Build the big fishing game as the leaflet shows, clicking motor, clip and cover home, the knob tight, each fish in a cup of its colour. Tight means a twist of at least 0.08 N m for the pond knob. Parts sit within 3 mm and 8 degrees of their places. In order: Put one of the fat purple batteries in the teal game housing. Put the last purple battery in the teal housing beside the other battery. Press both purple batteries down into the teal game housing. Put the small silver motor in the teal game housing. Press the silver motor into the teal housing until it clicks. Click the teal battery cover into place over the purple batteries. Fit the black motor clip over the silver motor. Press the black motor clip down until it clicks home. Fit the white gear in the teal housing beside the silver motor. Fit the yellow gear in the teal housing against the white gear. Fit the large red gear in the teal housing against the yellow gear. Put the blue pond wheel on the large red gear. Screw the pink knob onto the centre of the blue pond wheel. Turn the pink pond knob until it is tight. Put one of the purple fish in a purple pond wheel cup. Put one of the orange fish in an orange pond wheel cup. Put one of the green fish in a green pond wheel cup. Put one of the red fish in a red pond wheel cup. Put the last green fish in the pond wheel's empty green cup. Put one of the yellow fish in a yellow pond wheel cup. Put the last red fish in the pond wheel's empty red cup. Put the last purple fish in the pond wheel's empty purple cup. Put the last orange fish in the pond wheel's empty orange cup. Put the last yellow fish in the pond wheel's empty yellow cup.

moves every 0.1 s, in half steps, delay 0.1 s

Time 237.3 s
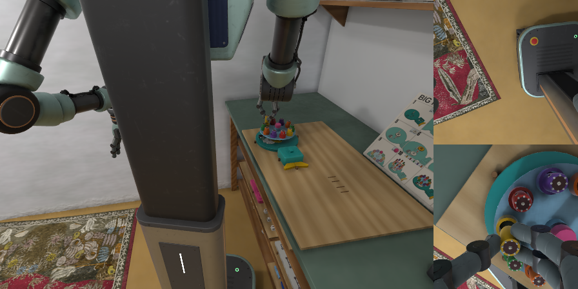C533 R553625498500600500578500438008t500488645i512513647m488514646e542562419 L414628429500600500595500468126t500575645i512426647m488426647e391545357

R499506498
R499514498
R499516498
R502516499500502500500
R502516499
R501514497
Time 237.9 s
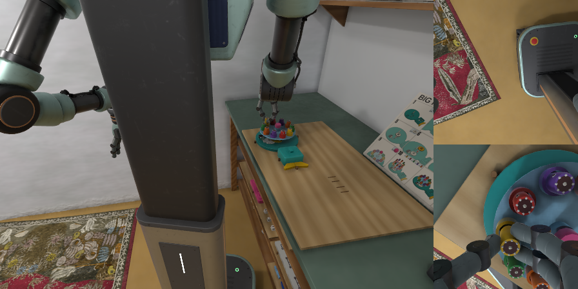C533 R553629498500600500578500437008t500488645i512513647m488514646e542561420 L414628429500600500595500468126t500575645i512426647m488426647e391545357

R499506498
hold
hold
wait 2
R501500497t500506498i500495498m500495498
R501502497t500502499i500498499m500498499
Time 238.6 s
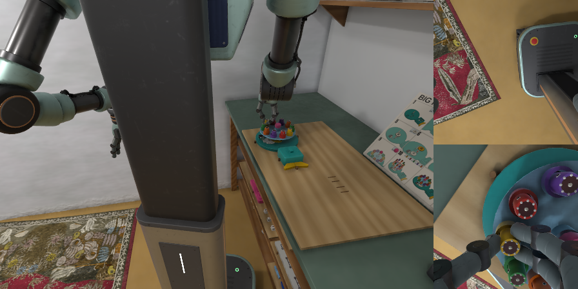C533 R553631498500600500578500437008t500488645i512513647m488514646e542561420 L414628429500600500595500468126t500575645i512426647m488426647e391545357

R501502497t500499500i500501500m500501500
Rt500498500i500502500m500502500
Rt500497500i500504500m500504500
Rt500496500i500505500m500505500
Rt500495500i500505500
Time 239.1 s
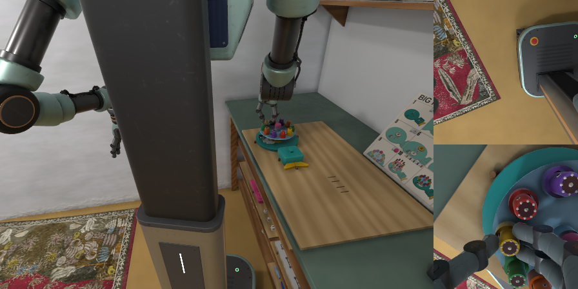C533 R553631498500600500578500437016t500484646i512516646m488518646e542561420 L414628429500600500595500468126t500575645i512426647m488426647e391545357

R499478498m500501500
R499452498t500497500
R499430498t500494500i500504500m500503500
R501422497t500497500i500502500m500501500
R501416497t500491500i500508500m500508500
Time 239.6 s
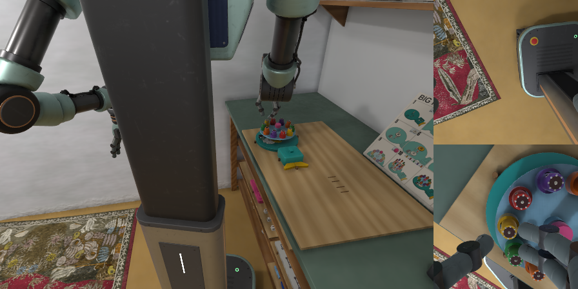C533 R553619498500600500578500437026t500478646i512521647m488521646e541562419 L414628429500600500595500468126t500575645i512426647m488426647e391545357

R501416497
R501442497
hold
hold
hold
